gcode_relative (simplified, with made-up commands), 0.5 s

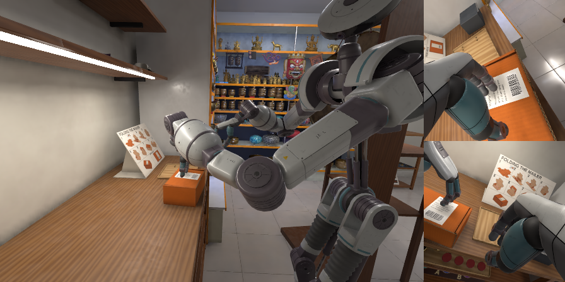R 493 -300 1049, 16 10 -98, 97 -18 14, 21, tips 21 37 153, 29 78 154, 6 78 155. L 670 -99 967, 0 17 -99, -5 98 17, 69, tips 21 -13 153, 30 -102 155, 6 -103 155. Base. Camera 528 796 1316, 1 -98 -22, -100 -2 3

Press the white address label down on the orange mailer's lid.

T1 G91 G1 X0.0 Y0.0 Z0.0 A0.0 B0.0 C0.0 S20.9
T2 G91 G1 X-11.1 Y1.5 Z-15.4 A0.0 B0.0 C0.0 S69.3
